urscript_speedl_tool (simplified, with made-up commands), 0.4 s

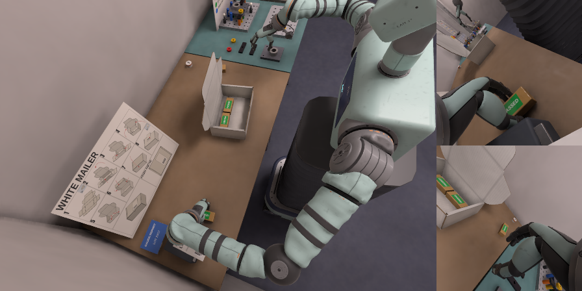R 108 733 831, -5 100 1, -98 -5 17, 51, tips 13 8 104, 17 71 105, 3 71 105. L -155 873 144, -3 99 -10, -27 -11 -96, 42, tips 13 -12 104, 18 -66 106, 3 -66 105. Base. Camera 896, -10 89 44, 99 12 0

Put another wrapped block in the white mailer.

right: speedl(in_tool([0.000, 0.000, 0.000, 0.00, 0.00, 0.00]), a=5)
right: rq_move(95)
right: set_thumb([0.000, 0.000, 0.000])
right: set_index([0.000, 0.000, 0.000])
right: set_middle([0.000, 0.000, 0.000])
left: speedl(in_tool([0.000, 0.002, -0.001, 0.00, 0.00, 0.00]), a=5)
left: rq_move(151)
left: set_thumb([0.000, -0.012, 0.000])
left: set_index([0.000, 0.013, 0.000])
left: set_middle([0.002, 0.013, 0.000])
set_base([0.000, 0.000, 0.000])
